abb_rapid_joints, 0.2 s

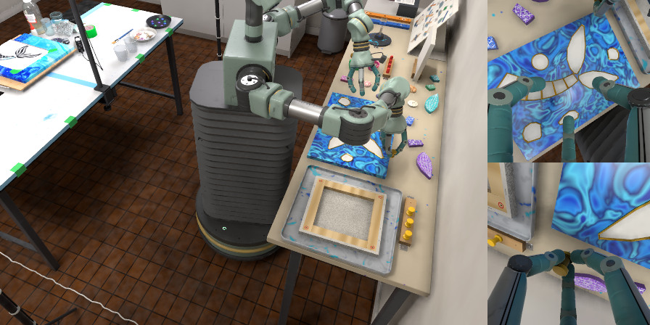R joints 97 32 -99 96 -139 115 142, 562 -214 91, 18 -27 -95, 46 87 -16, 10, tips 0 -15 146, 10 5 146, -12 6 146. L joints 106 33 -92 118 -108 76 -35, 458 16 190, 22 -41 -89, -24 -90 36, 70, tips 0 43 147, 37 -22 147, -37 -22 147. Torso joints 300. Base. Camera 156 -1249 1074, -9 68 -73, 99 13 0
T_ROB_R: MoveAbsJ [97.4,31.6,-99.1,95.9,-139.0,114.9,142.0], vmax, fine, tool0;
T_ROB_R: g_MoveTo 10.1;
T_ROB_R: Set_thumb [0.0,-14.6,145.5];
T_ROB_R: Set_index [10.2,5.3,145.6];
T_ROB_R: Set_middle [-11.6,5.8,145.8];
T_ROB_L: MoveAbsJ [106.4,32.9,-91.9,118.5,-107.7,75.7,-34.8], vmax, fine, tool0;
T_ROB_L: g_MoveTo 70.1;
T_ROB_L: Set_thumb [0.0,43.5,146.8];
T_ROB_L: Set_index [37.0,-21.5,146.7];
T_ROB_L: Set_middle [-37.0,-21.5,146.7];
Set_torso [300.3];
Set_base [0.0,0.0,0.0];

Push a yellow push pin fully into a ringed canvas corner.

T_ROB_R: MoveAbsJ [97.4,31.4,-99.2,95.8,-139.0,115.0,142.0], vmax, fine, tool0;
T_ROB_R: g_MoveTo 0.0;
T_ROB_R: Set_thumb [-1.0,-3.5,140.3];
T_ROB_R: Set_index [7.1,3.2,144.2];
T_ROB_R: Set_middle [0.3,-6.4,136.8];
T_ROB_L: MoveAbsJ [106.4,33.0,-92.0,118.5,-107.7,75.6,-34.9], vmax, fine, tool0;
T_ROB_L: g_MoveTo 70.4;
T_ROB_L: Set_thumb [0.0,44.3,147.0];
T_ROB_L: Set_index [37.2,-22.0,147.0];
T_ROB_L: Set_middle [-37.2,-22.0,146.9];
Set_base [-13.6,-52.8,-0.3];
